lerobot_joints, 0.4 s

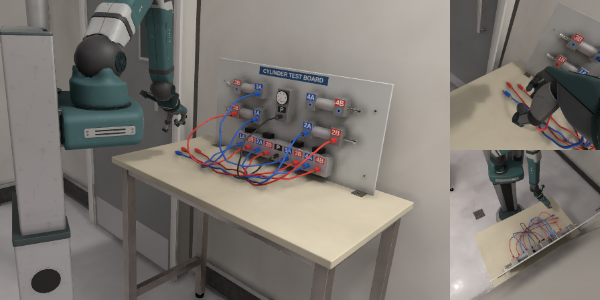R joints -48 43 128 -39 24, 378 393 981, -4 33 -94, 87 47 13, 21, tips 17 22 107, 17 72 107, 7 43 74. Torso joints 795. Base. Camera -115 -1030 1396, 42 85 -31, 90 -43 5
{"j1.pos": -47.9, "j2.pos": 42.7, "j3.pos": 128.4, "j4.pos": -38.6, "j5.pos": 24.2, "grip.pos": 21, "thumb_x.pos": 16.9, "thumb_y.pos": 22.0, "thumb_z.pos": 106.7, "index_x.pos": 16.7, "index_y.pos": 71.9, "index_z.pos": 107.2, "middle_x.pos": 6.5, "middle_y.pos": 43.2, "middle_z.pos": 73.8, "t1.pos": 794.7, "forward.pos": 0.0, "left.pos": 0.0, "turn_left.pos": 0.0}

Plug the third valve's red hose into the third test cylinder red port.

{"j1.pos": -49.0, "j2.pos": 53.7, "j3.pos": 115.4, "j4.pos": -40.0, "j5.pos": 42.7, "grip.pos": 22, "thumb_x.pos": 16.8, "thumb_y.pos": 22.1, "thumb_z.pos": 106.7, "index_x.pos": 16.6, "index_y.pos": 71.7, "index_z.pos": 107.1, "middle_x.pos": 6.5, "middle_y.pos": 43.2, "middle_z.pos": 74.0, "t1.pos": 794.7, "forward.pos": 0.0, "left.pos": 0.0, "turn_left.pos": 0.0}
